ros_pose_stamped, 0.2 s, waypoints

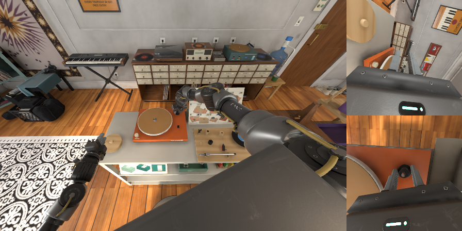R 716 -337 75, 35 -4 -93, -12 -99 0, 34. L 600 199 206, 93 -27 -25, 25 -7 97, 22. Base. Head -24 49. Camera 122 -32 789, 60 -27 -75, -41 -91 0
right_pose: {position: {x: 0.7163, y: -0.3366, z: 0.0748}, orientation: {x: 0.982, y: -0.059, z: 0.181, w: 0.011}}
right_gripper: {position: 0.0339}
left_pose: {position: {x: 0.5999, y: 0.1987, z: 0.2057}, orientation: {x: 0.633, y: 0.476, z: 0.366, w: 0.489}}
left_gripper: {position: 0.0220}
base: {forward: 0.0000, left: 0.0000, turn_left: 0.000}
head: {pan: -0.419, tilt: 0.854}

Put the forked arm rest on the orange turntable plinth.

right_pose: {position: {x: 0.7143, y: -0.3361, z: 0.0805}, orientation: {x: 0.982, y: -0.059, z: 0.182, w: 0.012}}
left_pose: {position: {x: 0.5993, y: 0.1980, z: 0.2059}, orientation: {x: 0.634, y: 0.472, z: 0.364, w: 0.493}}
head: {pan: -0.407, tilt: 0.854}
